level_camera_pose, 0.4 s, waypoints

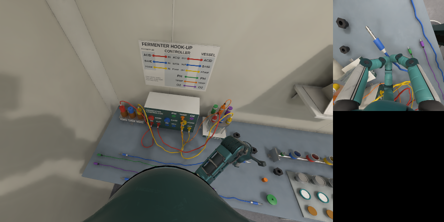R 359 688 213, 16 99 -1, -94 15 -30, 0, tips 0 -5 150, 10 6 152, -6 3 153. Base. Camera 875, 0 79 61, 100 0 0
R590672303516599499406515470000t500500500i500500500m500500500 B500500500

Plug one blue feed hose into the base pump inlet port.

R574655309527596500413524456020t500516489i472484479m526485478
